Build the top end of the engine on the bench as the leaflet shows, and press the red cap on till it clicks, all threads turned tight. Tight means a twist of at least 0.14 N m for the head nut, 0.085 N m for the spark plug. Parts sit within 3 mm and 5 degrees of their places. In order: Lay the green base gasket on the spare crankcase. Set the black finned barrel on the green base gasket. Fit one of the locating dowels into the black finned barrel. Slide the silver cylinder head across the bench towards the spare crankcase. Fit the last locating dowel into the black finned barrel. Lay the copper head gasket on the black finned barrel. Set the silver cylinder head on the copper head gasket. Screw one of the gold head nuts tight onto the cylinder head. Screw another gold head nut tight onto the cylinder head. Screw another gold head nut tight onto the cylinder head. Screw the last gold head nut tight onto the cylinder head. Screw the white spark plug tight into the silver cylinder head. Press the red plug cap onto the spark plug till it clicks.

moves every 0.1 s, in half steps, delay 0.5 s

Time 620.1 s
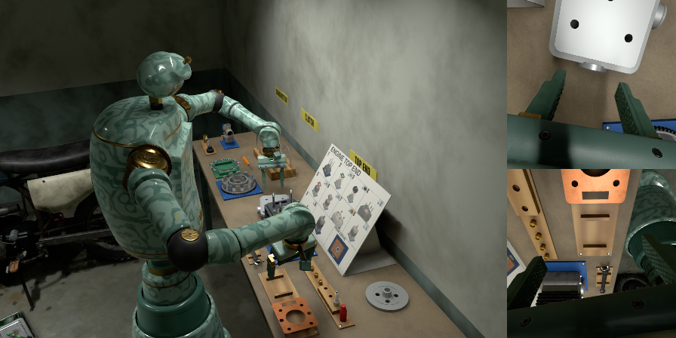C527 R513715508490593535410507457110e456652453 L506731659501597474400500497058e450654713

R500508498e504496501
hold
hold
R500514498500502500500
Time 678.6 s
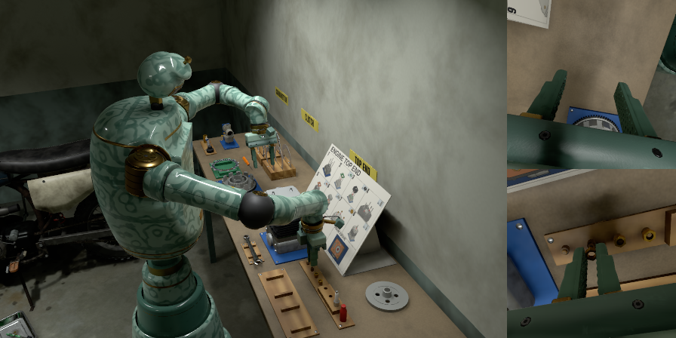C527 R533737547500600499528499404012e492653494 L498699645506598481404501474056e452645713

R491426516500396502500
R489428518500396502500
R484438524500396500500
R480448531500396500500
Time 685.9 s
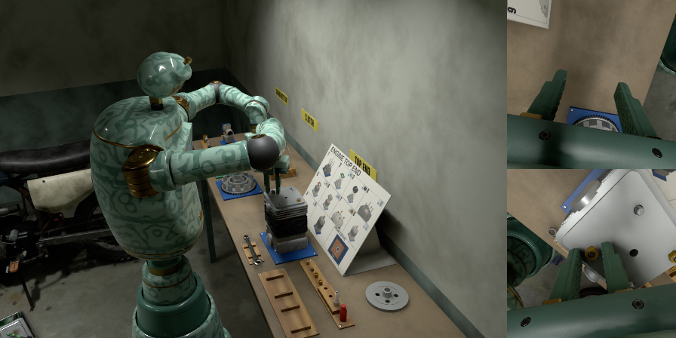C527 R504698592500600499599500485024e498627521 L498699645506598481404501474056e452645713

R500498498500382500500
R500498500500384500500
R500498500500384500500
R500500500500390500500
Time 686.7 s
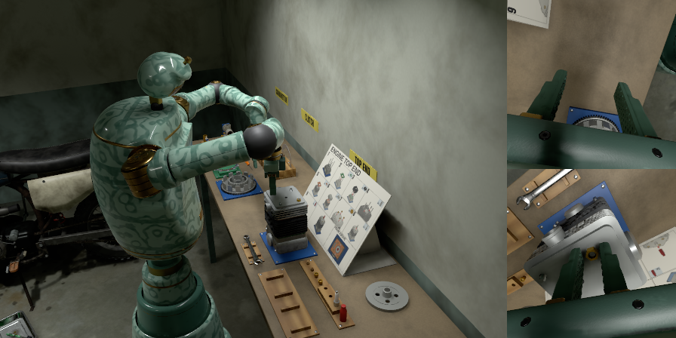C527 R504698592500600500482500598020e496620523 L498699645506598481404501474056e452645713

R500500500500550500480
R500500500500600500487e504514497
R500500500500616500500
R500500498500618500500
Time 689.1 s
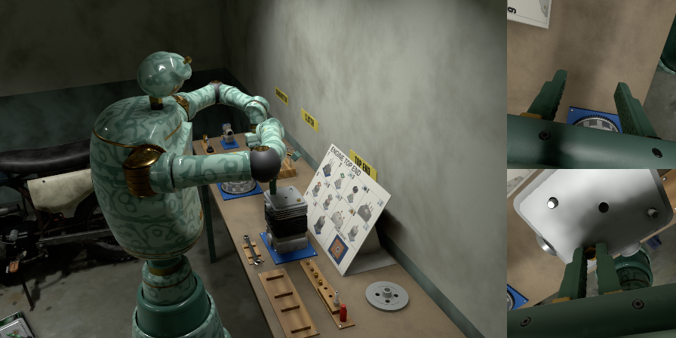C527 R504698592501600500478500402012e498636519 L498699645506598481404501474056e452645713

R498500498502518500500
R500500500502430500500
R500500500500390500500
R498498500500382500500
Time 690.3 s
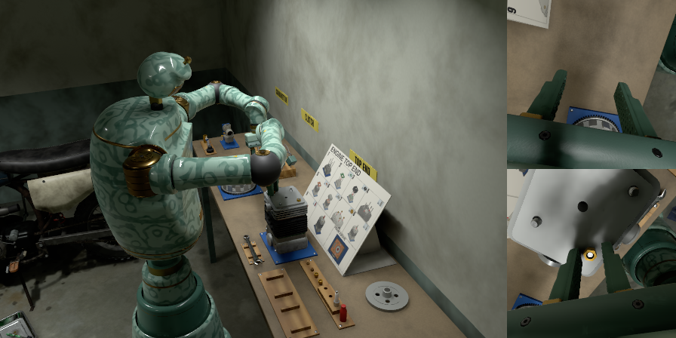C527 R504698592500600500463500407024e499637519 L498699645506598481404501474056e452645713

R500498500500382500500
R498498498500382500500
R498498498500382500500
R500500500500382500496
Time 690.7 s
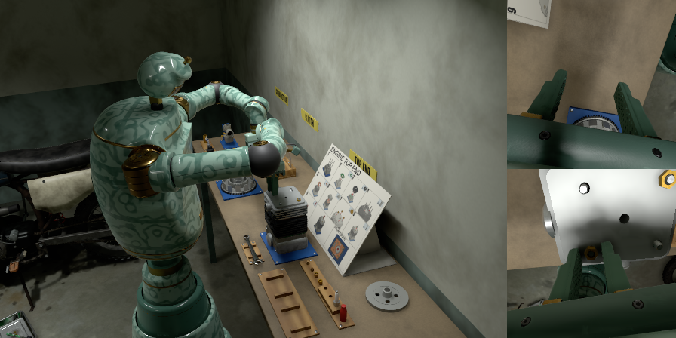C527 R504698592500600500550500413024e498631520 L498699645506598481404501474056e452645713

R500498500500382500500e499494504
R498498500500382502500
R498500500500382502500
R500500500500382500500
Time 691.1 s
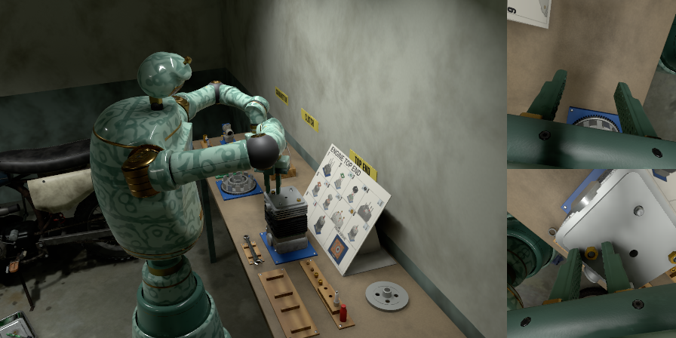C527 R504698592500600500599500485024e498627521 L498699645506598481404501474056e452645713

R500498500500382500500
R500498500500384500500
R500500498500382500500
R500498498500390500500
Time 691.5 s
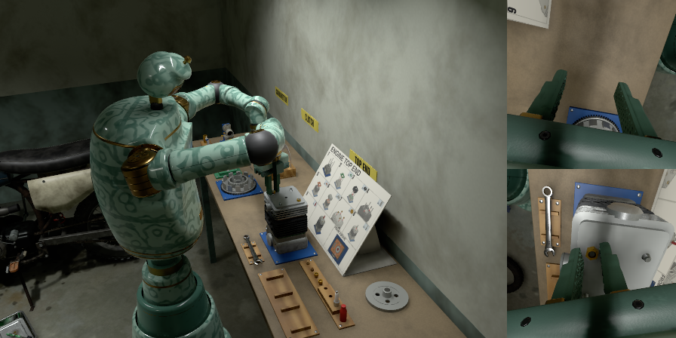C527 R504698592500600500573500568020e497624522 L498699645506598481404501473056e452645713

R498498500500432500500
R498500500500476500500
hold
hold
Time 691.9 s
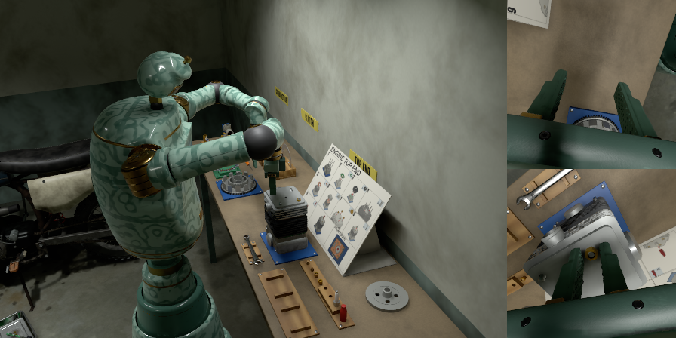C527 R504698592500600500493500600020e496621523 L498699645506598481404501474056e452645713

R500498500500552500480
R500498500500600500487
R500500500500616500500
R500500500500618500500
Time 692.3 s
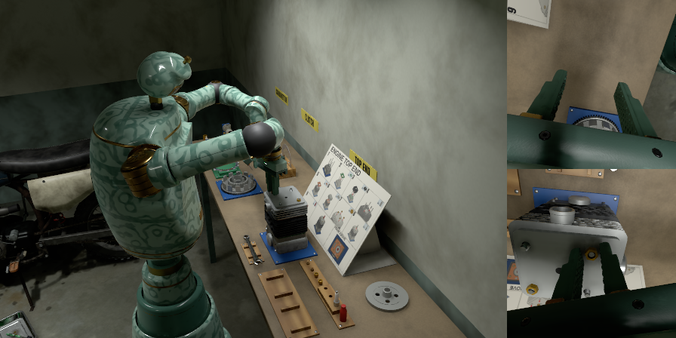C527 R504698592500600500443500582020e496620523 L498699645506598481404501474056e452645713

R500500498500618500500
R500500498500618500500
R500500498500618500500
R500500498500618500500e504522491
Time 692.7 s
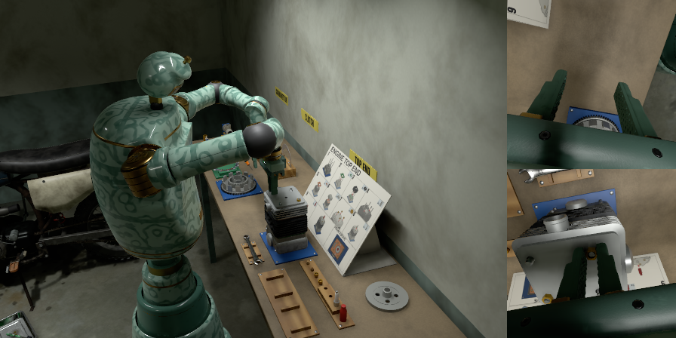C527 R504698592500600500477500597013e496620523 L498699645506598481404501474056e452645713

R500500498500618500500
R500500498500618498500
R498500498500618498500
R498500500500618500500
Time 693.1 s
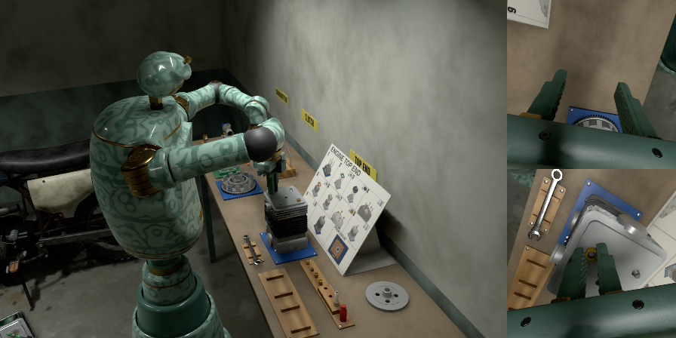C527 R504698592500600500570500571013e497623522 L498699645506598481404501473056e452645713

R500500500500618500500
R500500500500618500500
R500500500500618500500
R500500500500618500500
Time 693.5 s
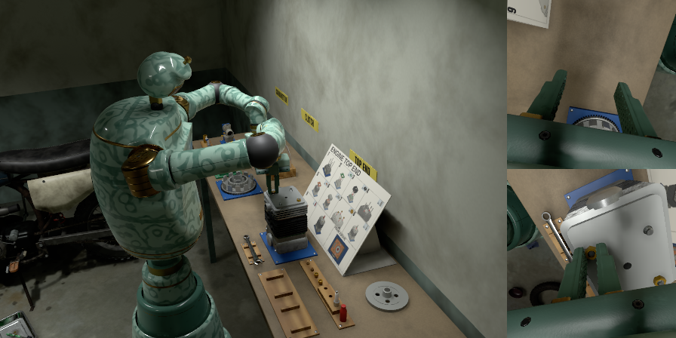C527 R504698592500600500600500500013e498627521 L498699645506598481404501474056e452645713

R500500498500618498500
R500502498500616498500e501532496
R500502498500616500500
R500502498500618500500
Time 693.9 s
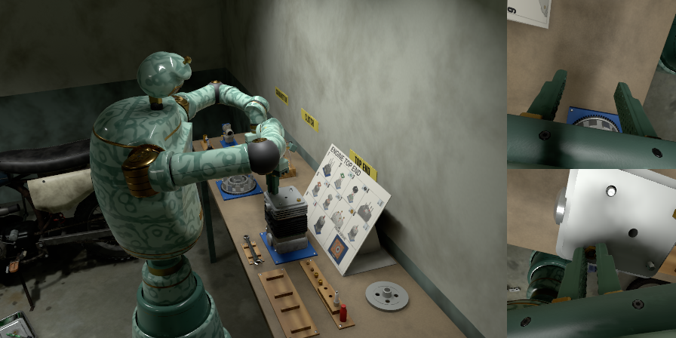C527 R504698592500600500563500422012e498631520 L498699645506598481404501474056e452645713

R500502498500618500500
R500502498500618500500
R499502496500618500500
R499502496500602500512
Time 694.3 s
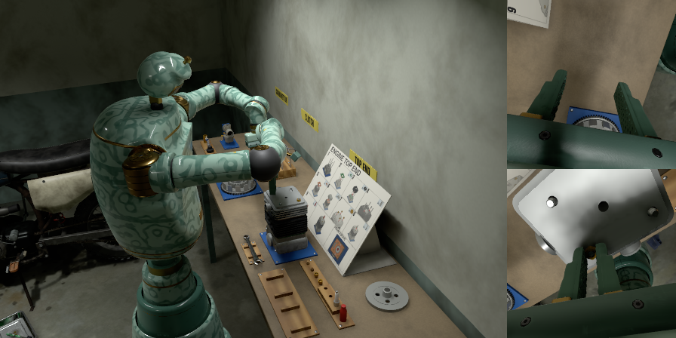C527 R504698592500600500478500402012e498636519 L498699645506598481404501473056e452645713

R499502496498518500500
R498500498500428500500
R498498500500388500500
R498498500500382500500
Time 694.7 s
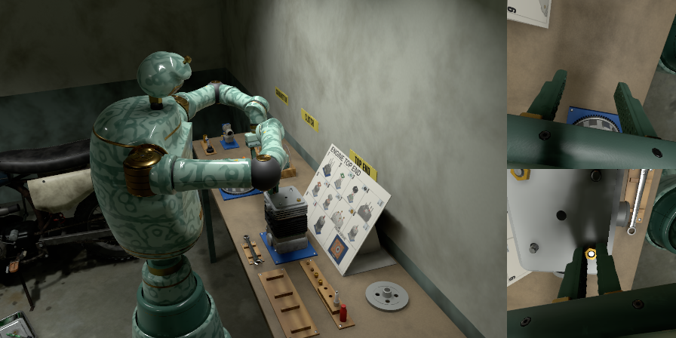C527 R504698592500600500410500456012e498643519 L498699645506598481404501473056e452645713

R498498500500382502500
R500498500500382502500
R500498500500382500500
R498498500500382500500
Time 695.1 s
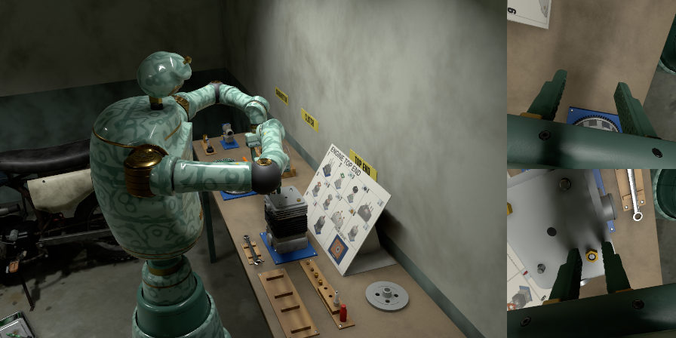C527 R504698592500600500404500471024e498643519 L498699644506598481404501474056e452645713

R498498500500384500500
R500500500500382500500
R500500500500382500500e499486504
R498498500500382502500
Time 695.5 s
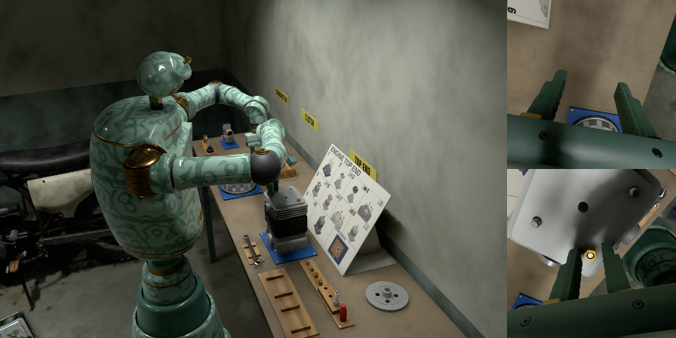C527 R504698592500600500463500407024e498637519 L498699645506598481404501474056e452645713

R498498500500382502500
R500498500502382500500
R500498498502382500500
R500498498500384500496
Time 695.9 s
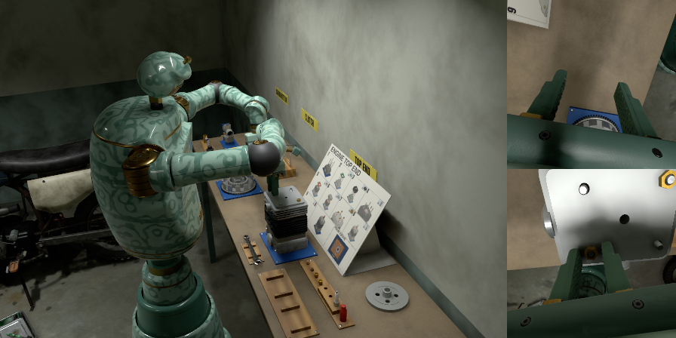C527 R504698592500600499550499413024e498631520 L498699645506598481404501474056e452645713

R498500500500384500500
R498500500500382500500
R498498500500382500500
R500498500500382500500
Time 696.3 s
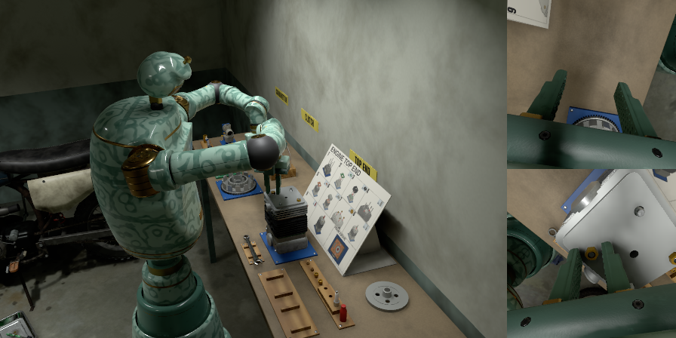C527 R504698592500600500599500485024e498627521 L498699645506598481404501474056e452645713

R500498500500382500500
R500500500500382500500
R500500500498382500500
R498498500498392500500
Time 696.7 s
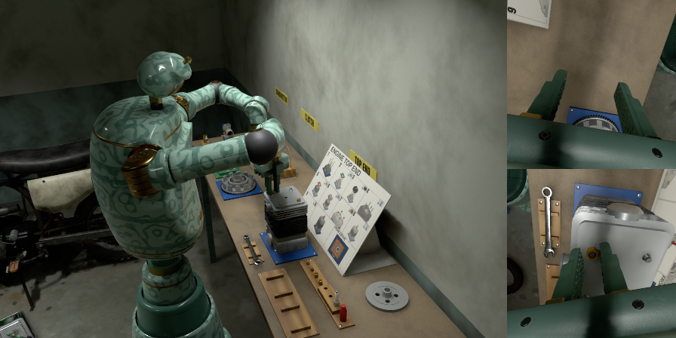C527 R504698592500600500565500576020e497623522 L498699645506598481404501474056e452645713

R498498498500432500500
hold
R500500500
R500500500500500500500
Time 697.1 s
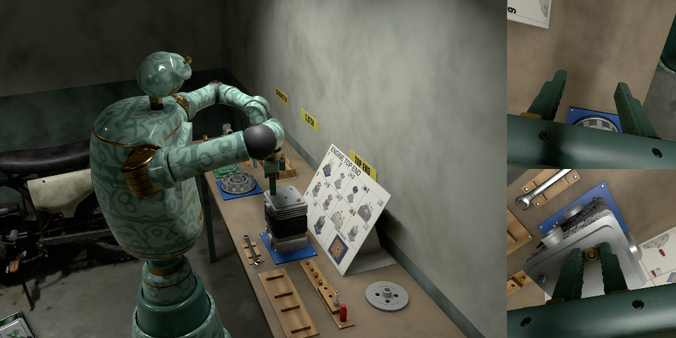C527 R504698592500600500493500600020e496620523 L498699645506598481404501474056e452645713

hold
R500498500500508500480
R500498500500550500500
R500500500500594500495
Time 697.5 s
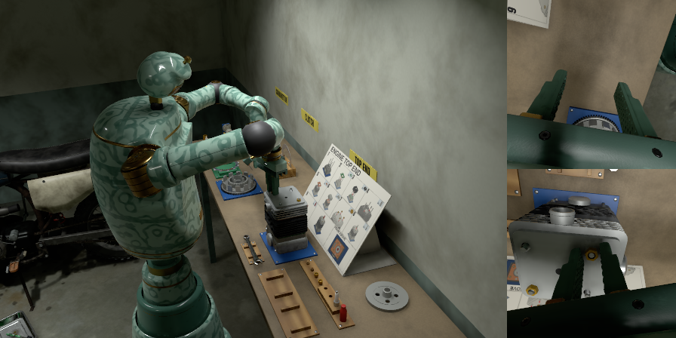C527 R504698592500600500444500583020e496619523 L498699645506598481404501474056e452645713

R500500500500614500500e504518491
R500500498500618500500
R500500498500618500500
R500500498500618500500
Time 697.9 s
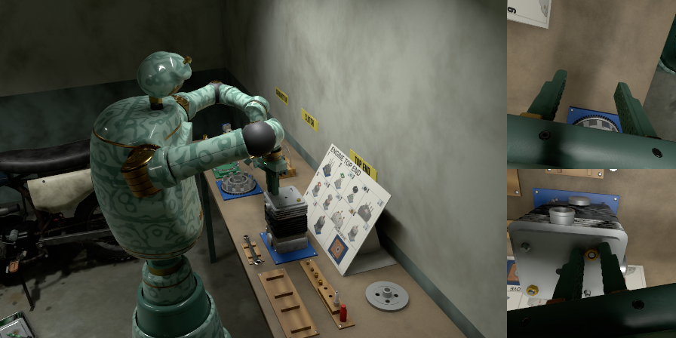C527 R504698592500600500450500587012e496619523 L498699645506598481404501474056e452645713

R500500498500618500500
R500500498500618500500
R500500498500618500500
R500500498500618500500
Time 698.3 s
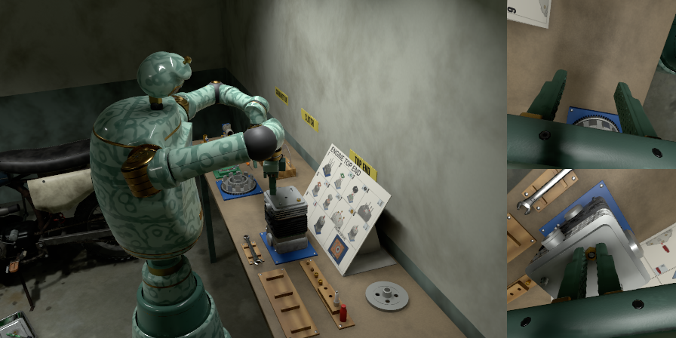C527 R504698592500600500522500598012e497622522 L498699645506598481404501474056e452645713

R500500498498618500500
R498500498498618500500
R498500498500618498500
R498500498500618498500
